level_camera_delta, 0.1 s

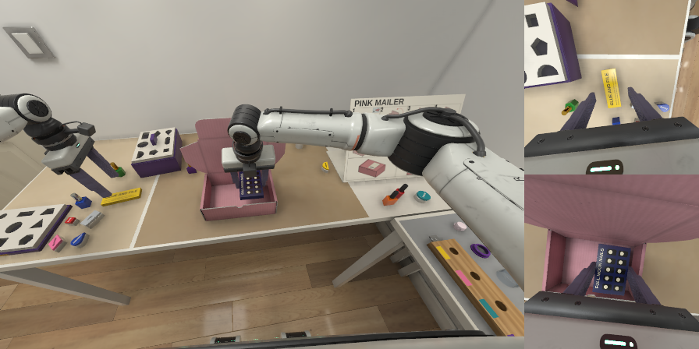R -37 435 369, -2 97 25, 99 0 11, 72. L -502 440 371, 7 100 2, 29 0 -96, 77. Base. Head -3 47. Camera 1321, 0 73 68, 100 0 0

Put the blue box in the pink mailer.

R496540504501500500491 L500500500 B500500500 E501500
